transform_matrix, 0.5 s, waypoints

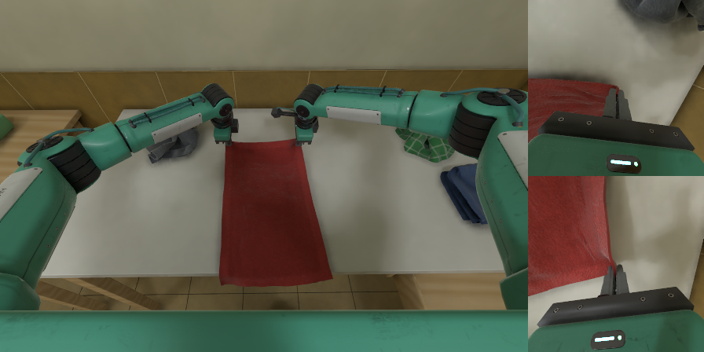R 739 -126 865, 26 1 -97, 97 1 26, 3. L 739 126 867, 26 -1 -97, 96 -4 26, 3. Base. Head 0 52. Camera 132 0 1438, 62 0 -79, 0 -100 0
right matrix: -0.008 0.966 0.259 0.739 1.000 0.007 0.006 -0.126 0.004 0.259 -0.966 0.865; gripper: 0.003
left matrix: 0.039 0.965 0.260 0.739 0.999 -0.039 -0.007 0.126 0.004 0.260 -0.966 0.867; gripper: 0.003
base: 0.000 0.000 0.000
head: -0.001 0.899

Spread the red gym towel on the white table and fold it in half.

right matrix: -0.008 0.979 0.204 0.786 1.000 0.007 0.006 -0.125 0.005 0.204 -0.979 0.834
left matrix: 0.041 0.978 0.204 0.786 0.999 -0.040 -0.007 0.126 0.001 0.204 -0.979 0.837; gripper: 0.004
